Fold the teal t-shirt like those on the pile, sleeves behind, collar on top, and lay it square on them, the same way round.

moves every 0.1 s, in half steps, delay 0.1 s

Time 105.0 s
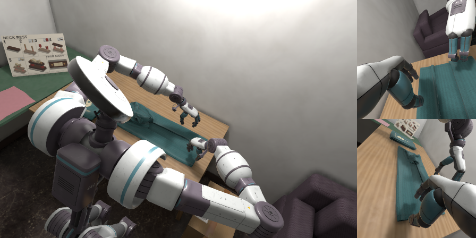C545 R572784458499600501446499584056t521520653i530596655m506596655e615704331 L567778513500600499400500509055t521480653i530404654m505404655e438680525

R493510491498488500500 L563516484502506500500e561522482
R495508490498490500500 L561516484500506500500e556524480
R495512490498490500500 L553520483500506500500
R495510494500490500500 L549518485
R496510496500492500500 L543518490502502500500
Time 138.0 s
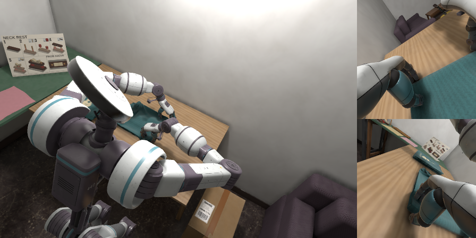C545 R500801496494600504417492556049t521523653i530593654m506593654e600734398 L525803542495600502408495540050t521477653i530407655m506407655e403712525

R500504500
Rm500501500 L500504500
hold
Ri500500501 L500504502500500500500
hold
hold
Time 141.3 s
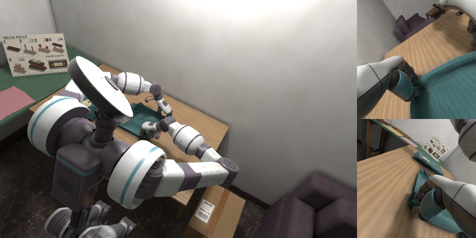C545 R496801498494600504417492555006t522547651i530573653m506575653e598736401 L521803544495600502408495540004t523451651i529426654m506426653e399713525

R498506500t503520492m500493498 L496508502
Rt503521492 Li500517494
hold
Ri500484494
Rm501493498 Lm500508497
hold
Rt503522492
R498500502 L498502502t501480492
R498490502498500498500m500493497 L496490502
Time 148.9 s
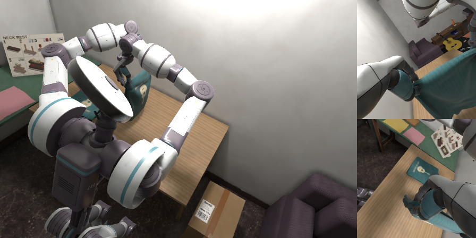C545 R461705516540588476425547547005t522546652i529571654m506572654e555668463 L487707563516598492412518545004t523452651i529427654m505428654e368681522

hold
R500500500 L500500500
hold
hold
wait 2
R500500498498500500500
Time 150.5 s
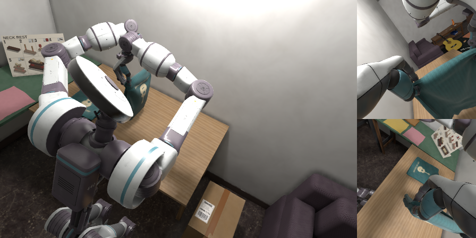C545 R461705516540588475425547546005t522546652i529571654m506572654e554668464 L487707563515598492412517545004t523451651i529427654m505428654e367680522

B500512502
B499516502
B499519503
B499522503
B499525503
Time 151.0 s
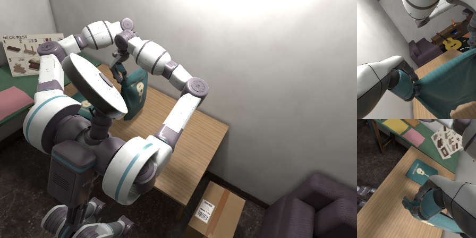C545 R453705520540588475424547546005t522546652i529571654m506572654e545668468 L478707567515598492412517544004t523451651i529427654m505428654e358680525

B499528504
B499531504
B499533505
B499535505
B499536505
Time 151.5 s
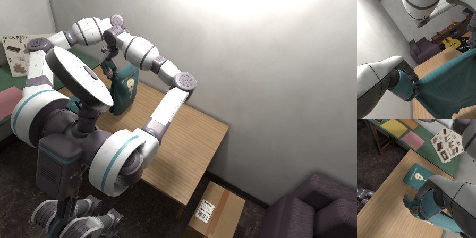C545 R436705527540588476424547544005t522546652i529571654m506572654e529668478 L461707575516598492411517543004t523451651i529427654m505428654e340680531

B499538505
B498539506
B498539506
B498539506
B499540505
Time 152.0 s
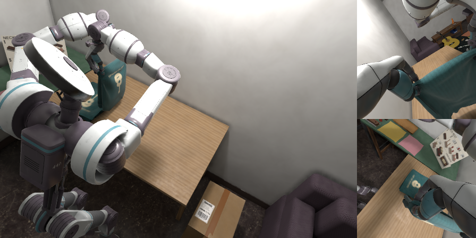C545 R415705536541588477423547543005t522546653i529571654m506572654e508668489 L438707585516598493410518541004t523451651i529427654m505428654e319680538

B499539505
B499538505
B498537506
B498536505
B499534505
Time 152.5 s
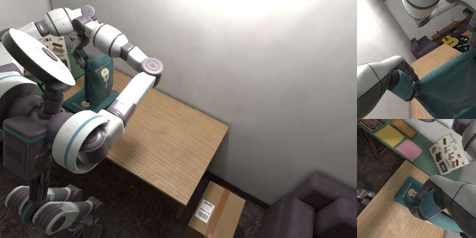C545 R393705545541588478422547541005t522546653i529571654m506572654e488668499 L416707594516598493410518539004t523451651i529427654m505428654e297680545

B499532505
B499530504
B499527504
B499524503
B499521503
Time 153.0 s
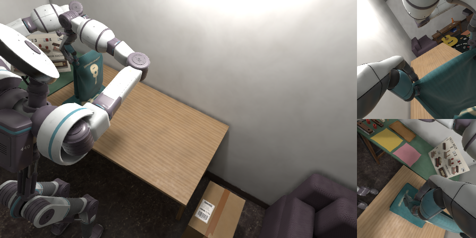C545 R376705552542588478421547540005t522546653i529571654m506572654e472668507 L398707601516598493409518538004t523451651i529427654m505428654e281680550

B500518502
B500514502
B500510502
B499507501
hold
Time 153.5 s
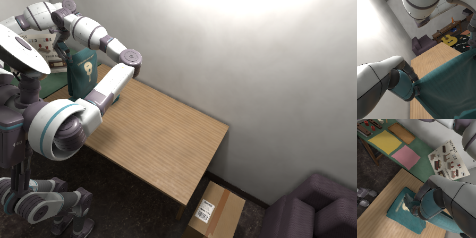C545 R368705555542588479421547539005t522546653i529571654m506572654e465668510 L389707604516598493409518537004t523451651i529427654m505428654e274680552

hold
hold
hold
hold
hold
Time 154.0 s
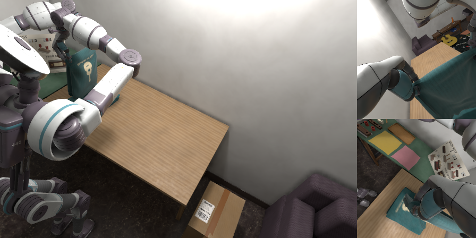C545 R368705554542588479421547539005t522546653i529571654m506572654e465668510 L389707604516598493409517537004t523451651i529427654m505428654e274680552

hold
hold
hold
hold
hold
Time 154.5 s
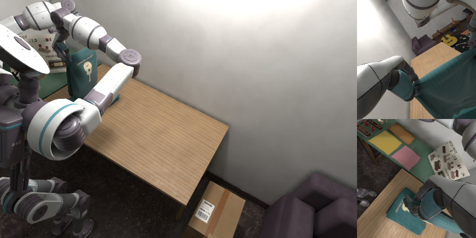C545 R367705555542588479421547539005t522546653i529571654m506572654e465668510 L389707604516598493409517537004t523451651i529427654m505428654e274680552

hold
hold
hold
hold
hold
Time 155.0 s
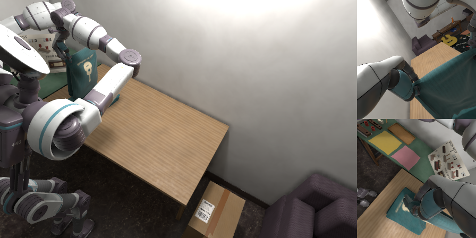C545 R367705555542588479421547539005t522546653i529571654m506572654e465668510 L389707604516598493409517537004t523451651i529427654m505428654e274680552

hold
hold
hold
hold
hold
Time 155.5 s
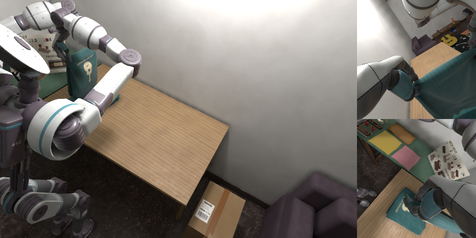C545 R367705555542588479421547539005t522546653i529571654m506572654e465668510 L389707604516598493409517537004t523451651i529427654m505428654e274680552

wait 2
R506500503500496500500 L499500506500496500500
R513500507500490498500 L499500512500492500500
R519500508500488498500 L498500516500488500500
R519500510500488498500 L498500518500486500500
R521500512500488500500 L498500518500486500500
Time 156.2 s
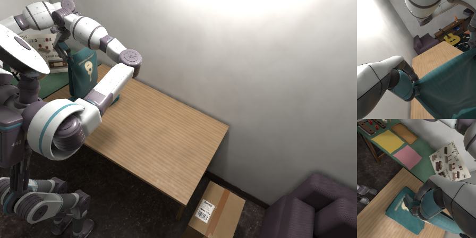C545 R370705556544588482419548534005t522546653i529571654m506572654e466669510 L388707606516598494406517531004t523451651i529427654m505428654e273680552

R523500512500486498500 L498500518500486500500
R527500513500484498500 L498500520502484500500
R527498513500484498500 L498500522502484500500
R528500515500484498500 L498500522500484498500
R528500515500482498500 L498500522500482498500
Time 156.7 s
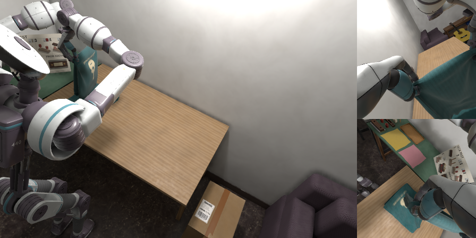C545 R377705560547587488416548523005t523546653i529571654m506572654e468670509 L388707612517599497403517518004t522451651i529427654m505428654e271680551

R530500517498480498500m500492497 L496502524500480500500
R530500519498480498500 L496500522502480500500e489488495
R532500521500480498500 L496500522502480500500
R534500521500480498500i500482493 L496498522500480500500m501509496
R534500521500480498500e510496495 L496500522500480500500
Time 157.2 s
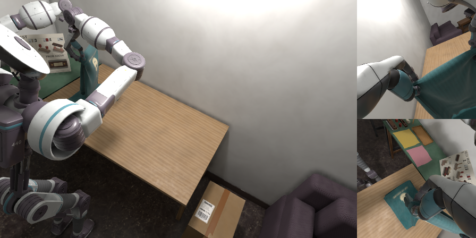C545 R387705566550587497413550505005t523546653i530571654m505571654e470672508 L387707619517599500401517498004t522451651i529427654m506428654e269678550

R534502523500478498500e506494497 L496500524502478500500
R537500527500478498500e508494495 L496500522502478500500
R537500527500478498500e509482493 L496500520500478500500
R537500527502478498500e511470491 L496500520500478500500
R537502528502478496500e507478493 L496500520502476500500
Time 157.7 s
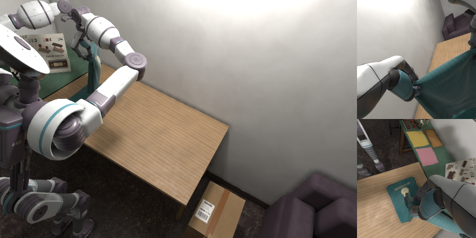C545 R395706572550586506415551489005t524546653i530571654m505571654e473668506 L386708625517599503403517481004t522451651i529427654m506428654e268677549

R537500528500478498500e504492498 L496498520502476500500
R537500530500478498500e504500498 L496500520502478498500
R537500532502478498500e504502498 L498502518502478498500
R537500532502478498500e500498500 L498500518500476500500
R535500533500476498500 L500502516500476500500
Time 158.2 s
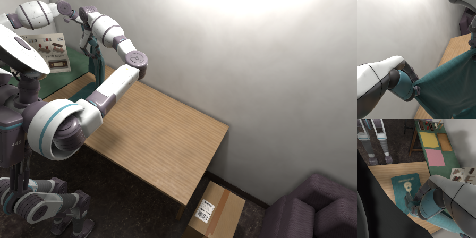C545 R406706581549585517419552472005t525546653i530571654m505571654e474667506 L385708630516598507410518461004t521452651i529427654m506427654e266675548

R535498533502476498500 L500498516502478500500
R533502533502478496500 L499500514502478500500
R536502535502478496500 L499500514500478500500
R534500535502478498500 L499500514500478500500
R534500535502478498500 L501500512502478502500
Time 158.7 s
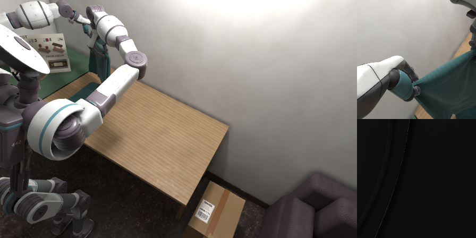C545 R415706590546584528428554456005t525546653i530571654m505571654e473668506 L385708635515598509420517443004t521452651i529428654m506427654e266673548

R531500533502480498500e494494503 L503500510502478502500
R529500533502480498500e492492503 L503500510500480500500e504486502
R529498533502480498500e492496503 L501500510500480500500
R527498533502480498500e490494503 L501498510502480500500
R525502534502480498500 L501502508502480500500
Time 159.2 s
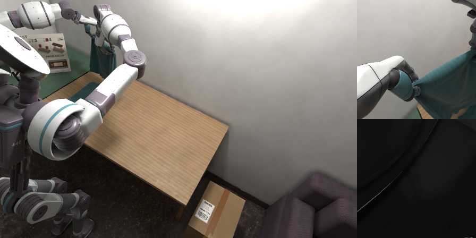C545 R423706600541584537438555444005t525546653i530571654m505571654e471667507 L386708638512599512432517429004t520452651i529428654m506427655e267670548

R525500532502482498500 L503500508500482500500
R525500530502484498500 L503500508500482500500
R523500530502484498500 L505500508500484502500
R521500530502484498500 L505498506500484502500
R519500528502484498500 L505498506502484500500
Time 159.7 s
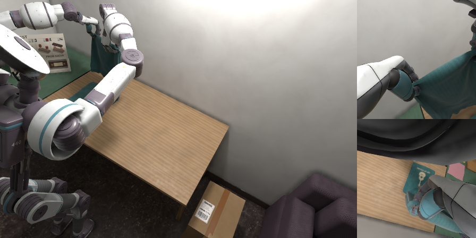C545 R430706608535583543448556435005t526546653i530571654m505571654e467666509 L386708640510599514444517419004t520452651i529428654m506427655e270669549

R518500524502486500500 L502500504502486500500
R516500523502488500500 L502502504500488500500
R514498523502488498500 L504500504500488500500
R512498519502490498500 L504500504500490500500
R507500511502494498500 L502500502500494502500
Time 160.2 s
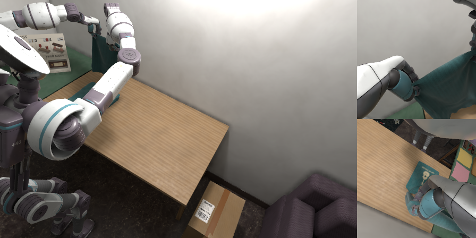C545 R434706615530582548457557430005t526546653i530571654m505571654e463666510 L387708641508598515455517412004t520452651i529428654m506427655e272668550

hold
hold
hold
hold
hold
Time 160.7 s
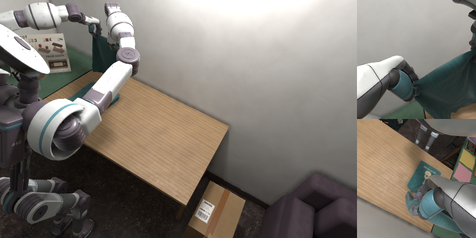C545 R435706616530582549458558430005t526546653i530571654m505571654e463666510 L387708641507599515456517412004t520452651i529428654m506427655e272668551

hold
hold
hold
hold
hold
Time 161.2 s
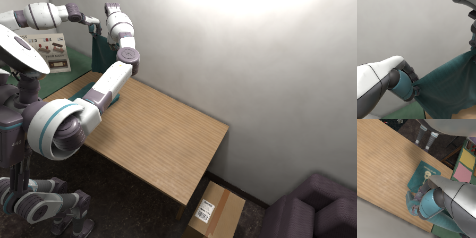C545 R435707616530582549458558430005t526546653i530571654m505571654e463666510 L387708641507599515456517412004t520452651i529428654m506427655e272668551

hold
hold
hold
hold
hold
hold
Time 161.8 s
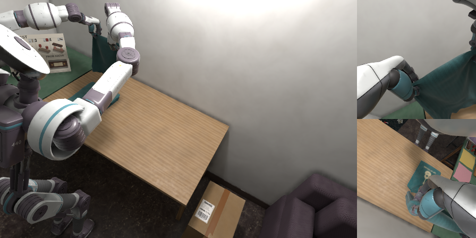C545 R435707616530582549458558430005t526546653i530571654m505571654e463666510 L387708641507599515456517412004t520452651i529428654m506427655e272668551

hold
hold
hold
R499510494500500502500 L499510494502500498500
R499520490e519508492 L499522490
R497530488500498502500e520510496 L497530486502500498500
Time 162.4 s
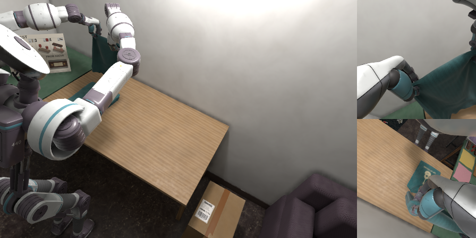C545 R435709615529582549458557430005t526546653i530571654m505571654e465667510 L387711640508598516456518412004t520452651i529428654m506427655e271669550

R493528489 L495528486504500500500
R492534485 L490536485504500500500e479510490
R492534483 L490534485
R490536481 L490534481502500498500
R490538479 L488538479504498498500
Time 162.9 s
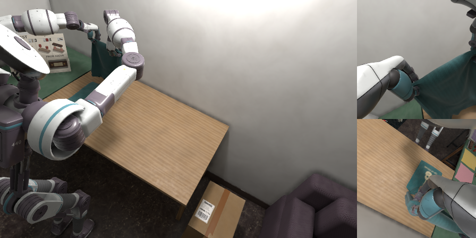C545 R432718611529582550458557430005t526546653i530571654m505571654e470672508 L385720636509598519456521412004t520452651i529428654m506427655e266672548

R490536477 L487538475
R487536473 L487538473504500498500
R485532469 L485534471
R485530467 L483530470504500498500
R483528468e519512490 L483526466504500498500
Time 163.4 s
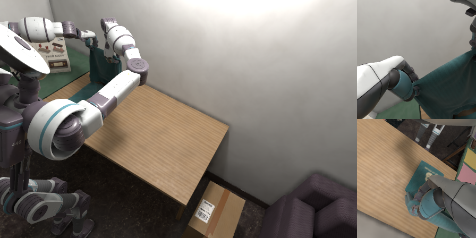C545 R429727604529582550458558430005t526546653i530571654m505571654e477678505 L382729629511597522457525413004t520452651i529428654m506427655e259678544

R483524466 L482526464504500498500
R480520464 L482524462504500498500
R480524462 L480524462504500498500e468508477
R482520462500500500500 L480520464504500500500
R482518462 L480518464504500500500
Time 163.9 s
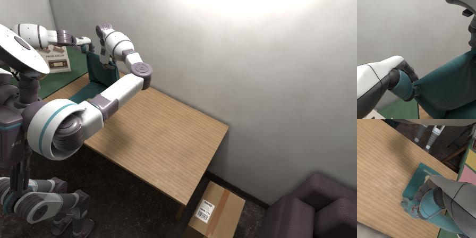C545 R423733593529581550458558430005t526546653i530571654m505571654e482682502 L376736618513595527458530414004t520451651i529428654m506427655e251681538

R482516464 L480518464504500498500
R483516466e513504493 L482516464504500498500
R483516468500500500500 L483516468
R485516469 L485516471502500498500
R487514473 L487514475504500498500
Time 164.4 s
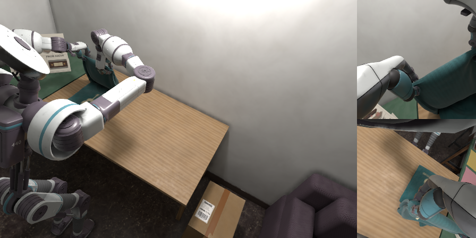C545 R419737585529581551459559430005t526546653i530571654m505571654e486684500 L372740611515594529459533415003t520451651i529428654m506427655e244684533

R490512479 L490512477
R493508487 L493508487
hold
L500500500
hold
